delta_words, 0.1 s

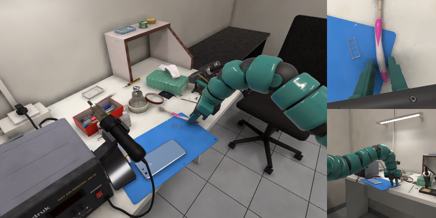R 96 452 491, -41 89 18, 40 0 92, 24. Camera 472, -1 64 77, 100 2 0

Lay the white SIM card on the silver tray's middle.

R right 0 close 2
